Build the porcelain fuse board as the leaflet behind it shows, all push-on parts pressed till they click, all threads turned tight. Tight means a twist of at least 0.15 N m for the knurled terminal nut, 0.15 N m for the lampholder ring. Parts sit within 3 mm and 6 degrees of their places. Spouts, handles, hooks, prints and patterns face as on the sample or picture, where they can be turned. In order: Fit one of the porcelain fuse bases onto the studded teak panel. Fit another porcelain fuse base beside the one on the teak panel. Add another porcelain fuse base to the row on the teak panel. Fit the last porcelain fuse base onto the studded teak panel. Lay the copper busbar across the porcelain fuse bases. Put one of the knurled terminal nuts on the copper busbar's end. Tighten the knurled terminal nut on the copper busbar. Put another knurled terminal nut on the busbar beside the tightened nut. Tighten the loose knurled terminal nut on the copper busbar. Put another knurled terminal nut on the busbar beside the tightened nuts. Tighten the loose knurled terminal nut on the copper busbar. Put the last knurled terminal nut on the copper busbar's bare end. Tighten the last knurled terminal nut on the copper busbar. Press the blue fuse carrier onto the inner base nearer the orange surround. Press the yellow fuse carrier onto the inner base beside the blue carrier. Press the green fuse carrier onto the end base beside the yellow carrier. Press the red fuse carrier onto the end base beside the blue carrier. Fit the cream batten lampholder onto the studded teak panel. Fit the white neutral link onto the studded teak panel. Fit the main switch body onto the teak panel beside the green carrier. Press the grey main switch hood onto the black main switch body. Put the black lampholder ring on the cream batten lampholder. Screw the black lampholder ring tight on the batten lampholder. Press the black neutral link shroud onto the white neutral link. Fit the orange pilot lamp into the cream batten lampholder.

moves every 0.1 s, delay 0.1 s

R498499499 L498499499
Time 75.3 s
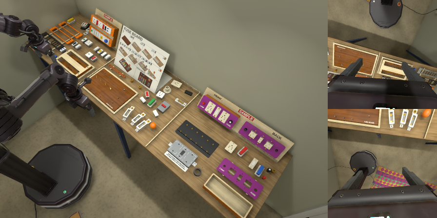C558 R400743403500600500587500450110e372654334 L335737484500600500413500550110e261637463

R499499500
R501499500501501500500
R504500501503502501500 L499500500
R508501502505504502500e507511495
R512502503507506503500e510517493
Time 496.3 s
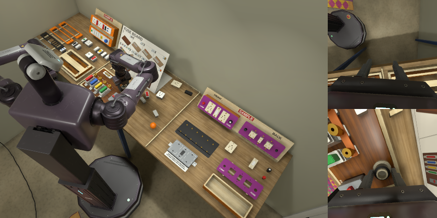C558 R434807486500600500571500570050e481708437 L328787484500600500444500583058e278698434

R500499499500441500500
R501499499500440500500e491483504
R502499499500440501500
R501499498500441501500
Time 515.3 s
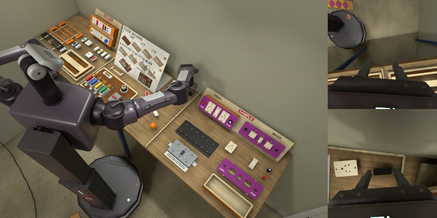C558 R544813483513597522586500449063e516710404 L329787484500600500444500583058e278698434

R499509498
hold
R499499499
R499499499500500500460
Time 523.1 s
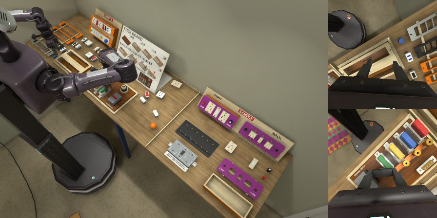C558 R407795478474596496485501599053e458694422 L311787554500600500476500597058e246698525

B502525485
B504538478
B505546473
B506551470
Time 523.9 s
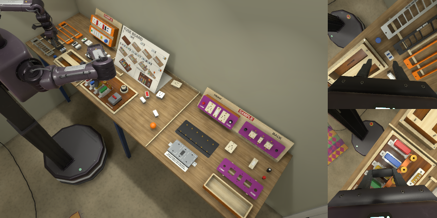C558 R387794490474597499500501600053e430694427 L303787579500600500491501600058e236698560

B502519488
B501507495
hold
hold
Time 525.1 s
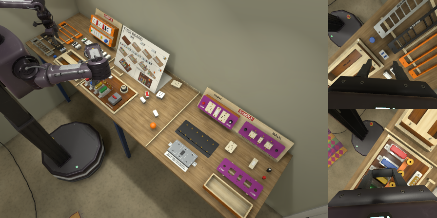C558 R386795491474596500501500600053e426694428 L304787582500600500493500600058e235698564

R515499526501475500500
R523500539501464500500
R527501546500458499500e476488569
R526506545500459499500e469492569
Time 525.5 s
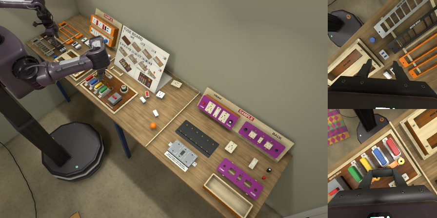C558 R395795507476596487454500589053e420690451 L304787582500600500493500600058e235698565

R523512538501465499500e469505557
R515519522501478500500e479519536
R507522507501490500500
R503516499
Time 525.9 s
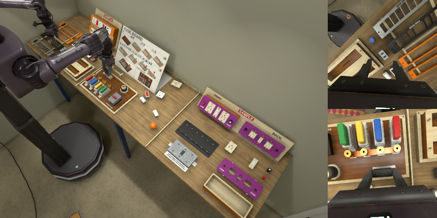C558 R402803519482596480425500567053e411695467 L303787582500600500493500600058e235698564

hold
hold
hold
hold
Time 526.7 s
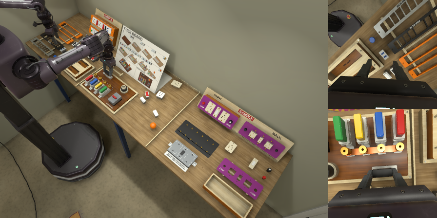C558 R402804518483597481425500566053e411696467 L304787582500600500493500600058e235698564

hold
hold
hold
R498500500
R496501501
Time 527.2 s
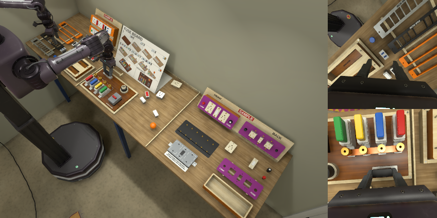C558 R402804518483597481425500566053e411696467 L304787582500600500493500600058e235698564

R495501501
R496501501
R498503500
R499506499
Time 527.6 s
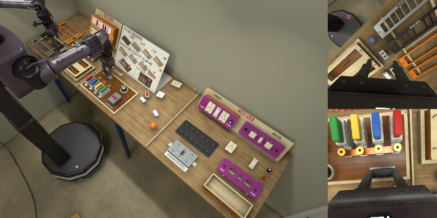C558 R400805519483597481425500567053e410697469 L303787582500600500493500600058e235698564

hold
R500503498
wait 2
R500500498
R500498499
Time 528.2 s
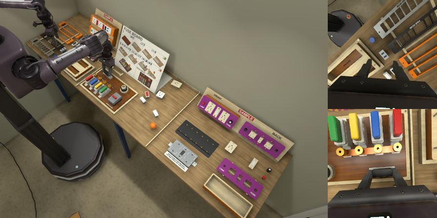C558 R400806519483597480425500567053e410697469 L303787582500600500493500600058e235698564

R500497498
hold
R499501498
R499504498
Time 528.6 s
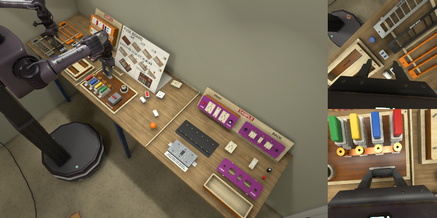C558 R400805519482597481425500567053e410697468 L304787582500600500493500600058e235698564

R500504498500500499500
hold
hold
R500500498
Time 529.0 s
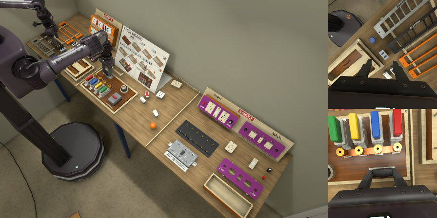C558 R400806519484597480425501567053e410697469 L303787582500600500493500600058e235698564

R499497499
R500497499
R501498498
R501502498
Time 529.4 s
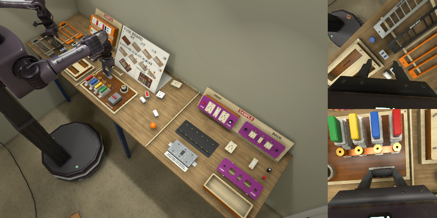C558 R400805519483597481425500567053e410697468 L304787582500600500493500600058e235698564

R500504498
R500503498
hold
hold
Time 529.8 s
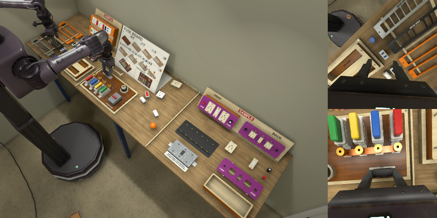C558 R400806519483597481425500567053e410697469 L303787582500600500493500600058e235698564

R500500498
R499498499
R499497498
R499498497
R499501497
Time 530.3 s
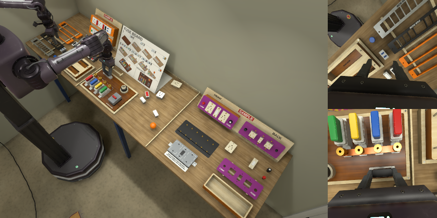C558 R400805519483597481425500567053e410697468 L304787582500600500493500600058e235698564

R499504498
hold
R500503499
hold
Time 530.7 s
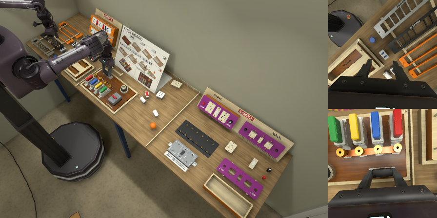C558 R400806519483597481425500567053e410697469 L303786582500600500493500600058e235698564

hold
R500500498
R500497499
R501497500
R501498500
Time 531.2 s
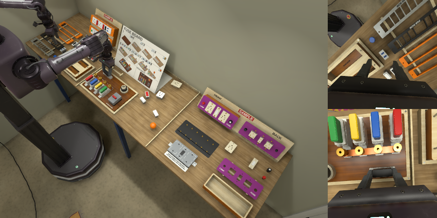C558 R400805520483597481425500567053e410697469 L304787582500600500493500600058e235698564

R501502499
R500504498
R500503498
hold
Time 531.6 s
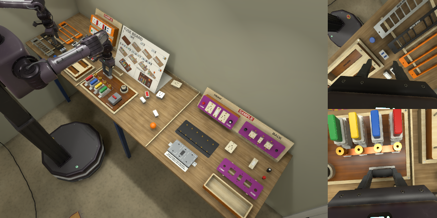C558 R400806520483597481425500566053e410697469 L303786582500600500493500600058e235698564

hold
R500500499
R499497498
R499497497
R500498496
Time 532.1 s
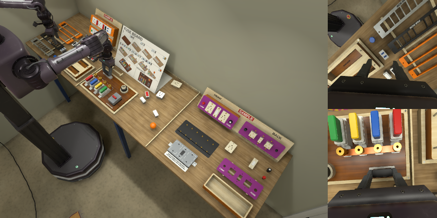C558 R400805519483597481425500567053e410697469 L304787582500600500493500600058e235698564

R500502497
R500504498
R500504498
hold
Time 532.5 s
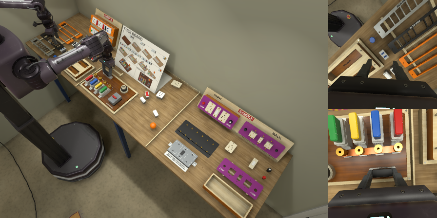C558 R400806519483597481425500567053e410698468 L303787582500600500493500600058e235698564

hold
hold
R499503498
R499506498
R499508497
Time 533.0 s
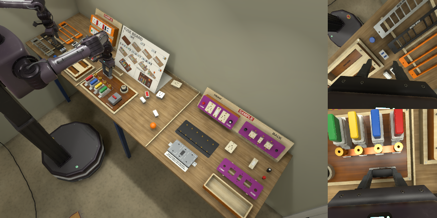C558 R400808519483597481425500567053e410698469 L304787582500600500493500600058e235698564

R499510496
R498514495
R498517495
hold
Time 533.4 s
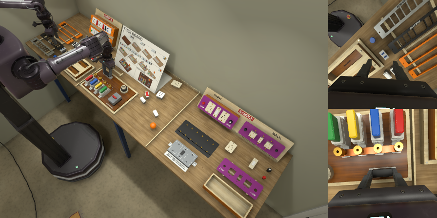C558 R400808519483597481426500567053e410699469 L303786582500600500493500600058e235698565

R498515495
R498508496
R499501498
R499499498
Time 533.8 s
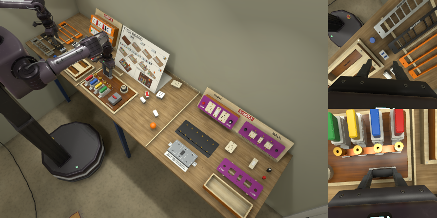C558 R400808519483597481425500567053e410699469 L303787582500600500493500600058e235698565

hold
hold
hold
hold
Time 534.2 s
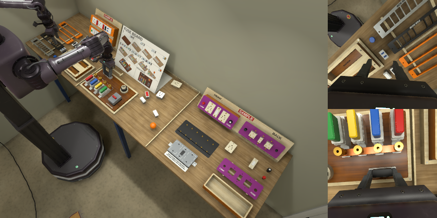C558 R400808519483597481425500567053e410699469 L304787582500600500493500600058e235698564

R499498498
hold
hold
R499499498500500500510
R499499498500500500507
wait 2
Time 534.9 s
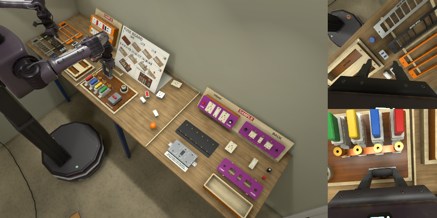C558 R400808519483597481425500567061e410699469 L304787582500600500493500600058e235698564

R501500499
hold
hold
hold
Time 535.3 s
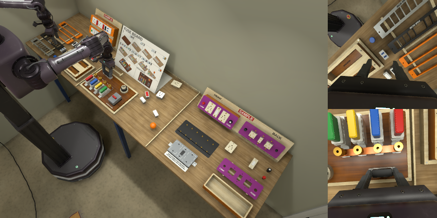C558 R400808519483597481425500567060e410699469 L304787582500600500493500600058e235698564

hold
R499490498
R501480496501500501500
R509471488501501500500
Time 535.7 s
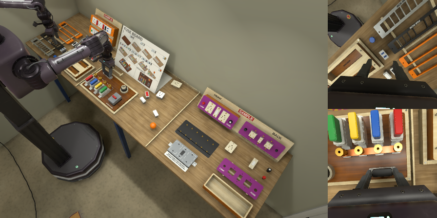C558 R400804519483597481425500567060e411696467 L303787582500600500493500600058e235698564

R519469476501502499500
R529479463502503499500e519480464
R536493453503503498489e521488455
R539500450503503498500e521502450
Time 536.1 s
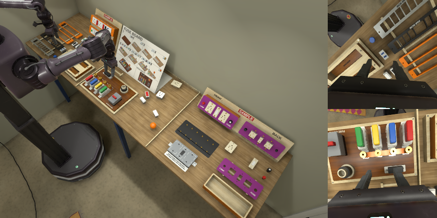C558 R410795507484597484428500569060e417689456 L303787582500600500493500600058e235698564

R539500450502504498500
R539500450502504497500
R539500451502503497500e508506450
R539499451502503497500
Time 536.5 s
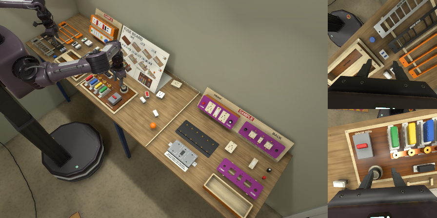C558 R429795483487599489432499573049e426690427 L304787582500600500493500600058e235698564

R539500450502504497500
R539500451502504497500
R539500451502503497500e495509460
R539499450502503497500
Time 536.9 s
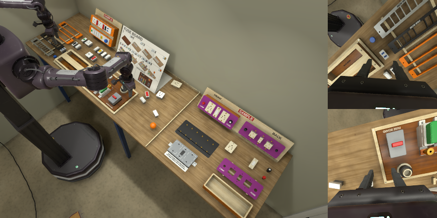C558 R447796462491599493436499577049e425693406 L304787582500600500493500600058e235699564

R539499450502504497500
R538499451502504497500
R538500452502503497500
R539499451501503497500
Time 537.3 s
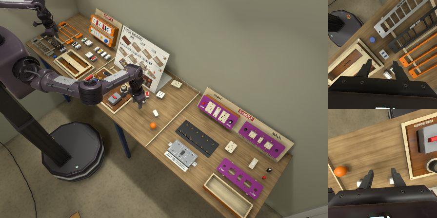C558 R464795440495600497440499580049e421696393 L304786582500600500493500600058e235699564

R538499452501504497500
R537500453502504497500
R534502456502503497500
R524508469501502497500
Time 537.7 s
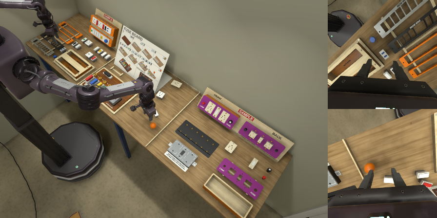C558 R481796420498600500444499583049e419698390 L304786582500600500493500600058e235699564

R513512483e504509508
R504508493
hold
R499499501
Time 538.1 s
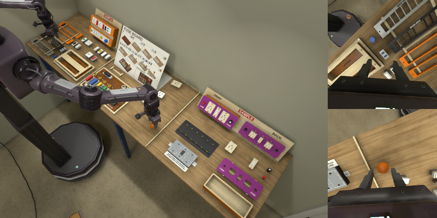C558 R484800415499600500445499583049e420700391 L304786582500600500493500600058e235699564

hold
hold
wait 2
R498498501
R497498502
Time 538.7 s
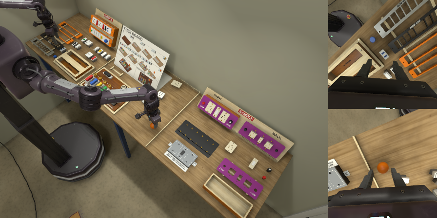C558 R484800415500600500445500583049e420700391 L304786582500600500493500600058e235699564

hold
hold
hold
R498510500
R498521499
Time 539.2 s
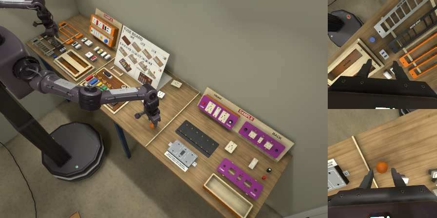C558 R484800415500600500445500584049e420701392 L304786582500600500493500600058e235699564

R499523499
R499520499
R498511500
hold
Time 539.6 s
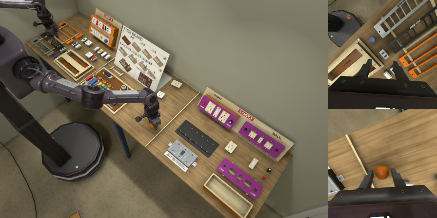C558 R484809415499600500445500583049e421703395 L304786582500600500493500600058e235699564

hold
R498499499500500500460
R499499500500500500460
R499499500500500500460
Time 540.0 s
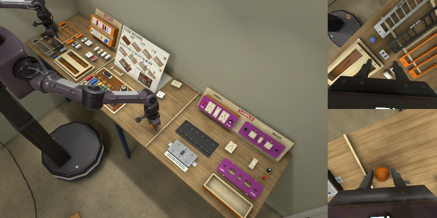C558 R484810415500600500445499583049e422704395 L304786582500600500493500600058e235699564

hold
R498499500500500500460
hold
hold
hold
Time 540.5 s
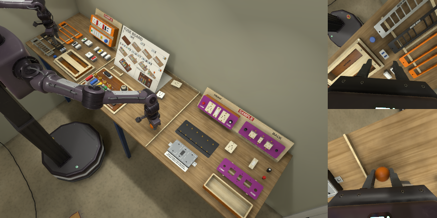C558 R484810415499600500445499583037e422704395 L304786582500600500493500600058e235699564

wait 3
R499488500
R499476500500500499500
R498470500
R497468501
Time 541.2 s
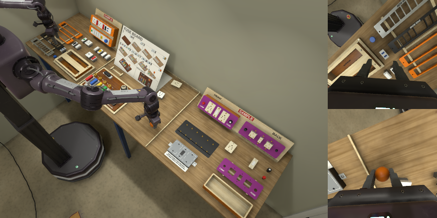C558 R484802415501600500445500583037e420701391 L304786582500600500493500600058e235699564

R491465510
R483466521
R474478535
R466492544
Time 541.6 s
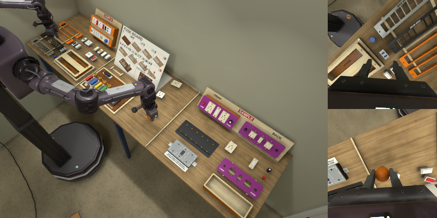C558 R478790424501600500445500583037e418699386 L304786581500600500493500600058e235699564

R463498548
R463499549
R464499549
R463500549
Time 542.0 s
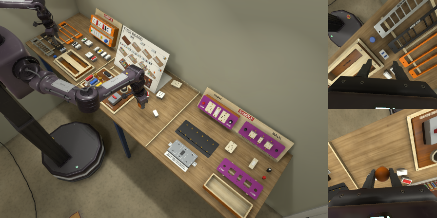C558 R462789446501600500445500583037e419699390 L304787582500600500493500600058e235699564

R463499548
R464499548
R464499549
R464499548e510496538
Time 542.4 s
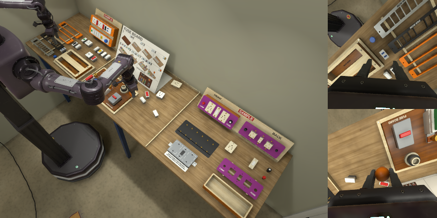C558 R447790467501600500445500583037e424698401 L304786582500600500493500600058e235699564

R465501546e509496539
R468503541500501500500e506499540
R478509528
R488513515
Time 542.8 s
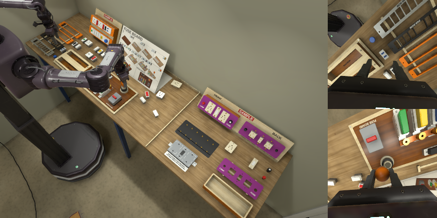C558 R434792485501600499446501584037e426698416 L304787582500600500493500600058e235698564

R495508506
hold
hold
R500499498
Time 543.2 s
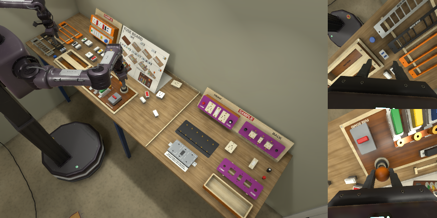C558 R433794487500600500446500584037e427698418 L304786582500600500493500600058e235698564

hold
hold
R501500498
hold
hold
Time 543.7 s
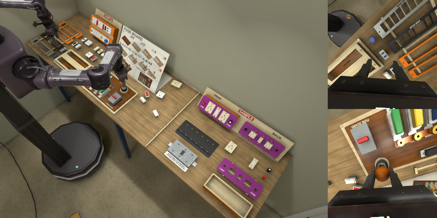C558 R433794486500600500446500584037e427698418 L304787582500600500493500600058e235698564

hold
R499500499
R499502499
R499505499
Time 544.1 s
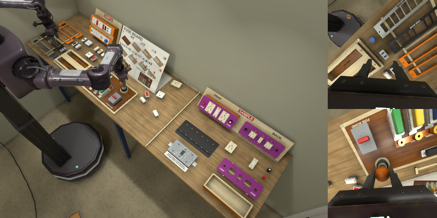C558 R433795486500600500446500584037e427699418 L304787582500600500493500600058e235698564

R500506498
R500504498
hold
hold
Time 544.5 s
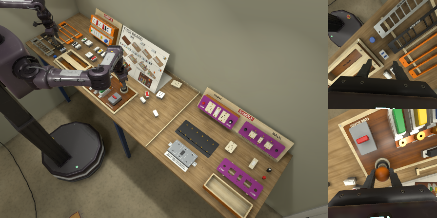C558 R433797486500600500446500584037e427699418 L304787582500600500493500600058e235698564

hold
R500504499
R499508499
R499510498
R498510498
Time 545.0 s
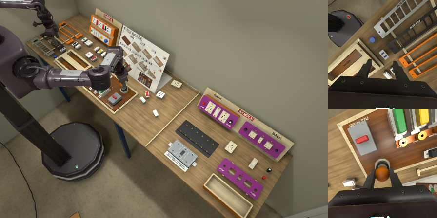C558 R433799486500600500446500584037e427700418 L304787582500600500493500600058e235698564

R498513497
R497516496500500501500
R497516495
R497515495
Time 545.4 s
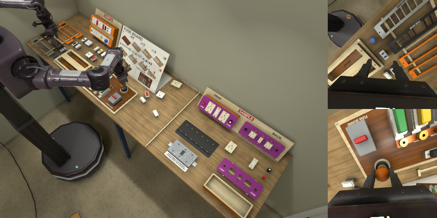C558 R433799486501600501446500584037e427701418 L303786582500600500493500600058e235698565

R498508497
R500501498
R500499498
hold
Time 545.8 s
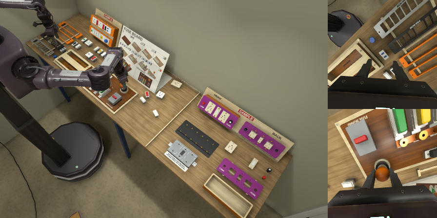C558 R433799486500600500446500584037e427701418 L304787582500600500493500600058e235698565

hold
hold
hold
R500498499
hold
